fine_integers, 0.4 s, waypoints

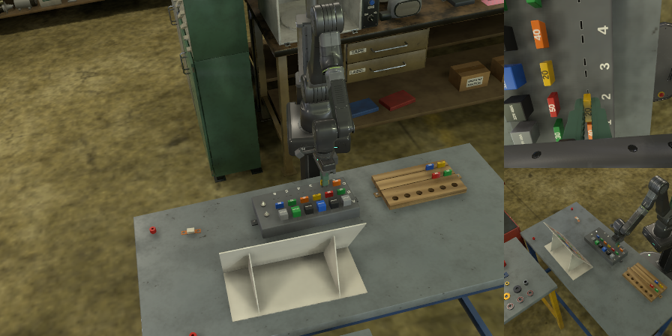R 499 -3 84, 0 0 -100, -97 -24 0, 8. Base. Camera 1976 -102 1406, -76 -8 -64, -2 100 -9
49874,-334,8402,24740,-19359,-15,784,0,0,0

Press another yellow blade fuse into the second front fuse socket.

49817,-318,7877,24737,-19358,-4,0,-16,-12,-1
